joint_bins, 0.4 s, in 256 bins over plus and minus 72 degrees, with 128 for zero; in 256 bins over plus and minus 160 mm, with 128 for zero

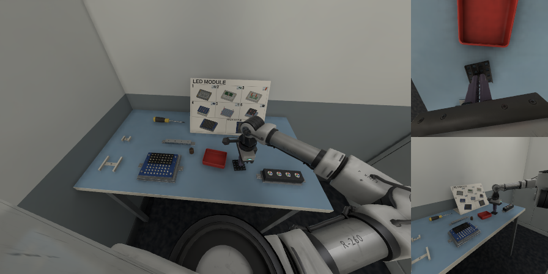R joints 66 95 -95 124 -88 83 -52, 639 -30 29, 0 0 -100, 94 34 0, 4. Torso joints 586. Base. Camera 247 24 578, 66 20 -72, 29 -96 0

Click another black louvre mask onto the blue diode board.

127 127 126 128 126 127 130 16 128 128 128 128
